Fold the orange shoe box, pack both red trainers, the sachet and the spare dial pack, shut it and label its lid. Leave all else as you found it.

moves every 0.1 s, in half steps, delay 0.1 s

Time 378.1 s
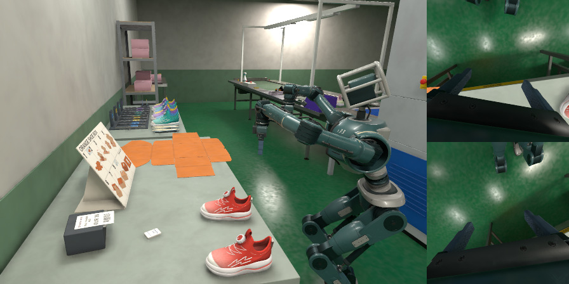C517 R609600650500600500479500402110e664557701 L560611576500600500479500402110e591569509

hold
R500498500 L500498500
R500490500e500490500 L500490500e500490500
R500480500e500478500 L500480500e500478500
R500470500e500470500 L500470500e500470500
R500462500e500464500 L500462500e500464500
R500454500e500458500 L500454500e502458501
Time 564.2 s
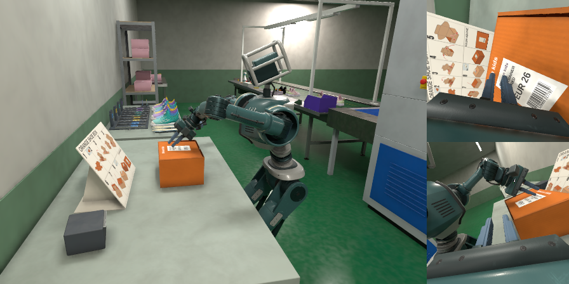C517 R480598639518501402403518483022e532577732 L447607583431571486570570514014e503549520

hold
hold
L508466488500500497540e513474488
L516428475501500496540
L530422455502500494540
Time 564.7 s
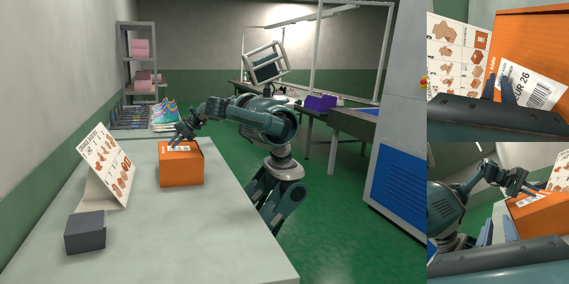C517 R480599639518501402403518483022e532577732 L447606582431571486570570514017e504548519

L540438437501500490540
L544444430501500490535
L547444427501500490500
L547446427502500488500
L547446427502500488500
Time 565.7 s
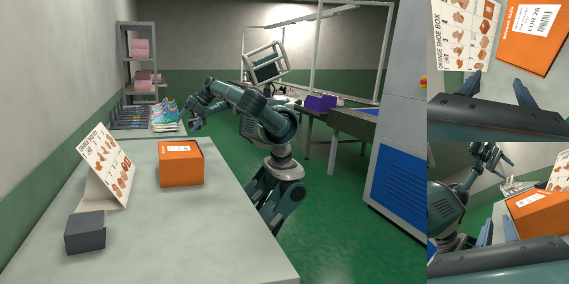C517 R480598639518501402403518483022e532577732 L469575548444582489580557516070e533538487

hold
R498486512500500500540
R496472523500500500540
R496466526500500500540
R496466526500500500539
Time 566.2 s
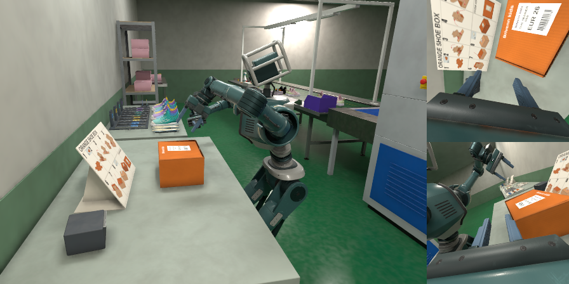C517 R480595641518501402403518483036e533575732 L469575548444582489580557516070e533538487

R495466527
R495468525
R497480513
hold
R500500500
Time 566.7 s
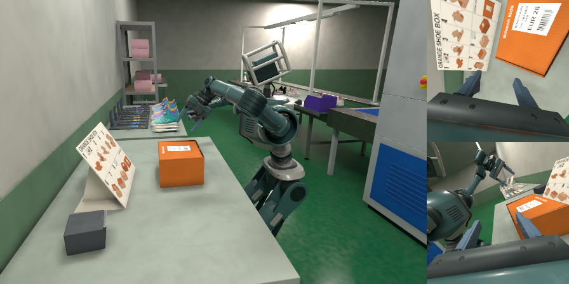C517 R479587648517501402403518483075e536571733 L469575548444582489580557516070e533538487

hold
hold
hold
hold
hold
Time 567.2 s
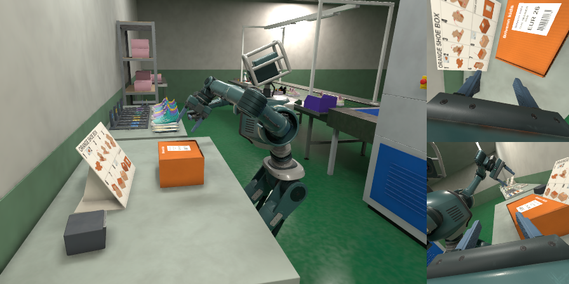C517 R479587648518501402403518483075e536571733 L469575548444582489580557516070e533538487

hold
hold
hold
hold
hold
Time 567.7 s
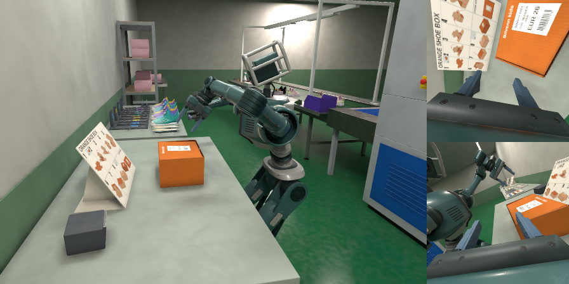C517 R479587648518501402403518483075e536571733 L469575548444582489580557516070e533538487

done
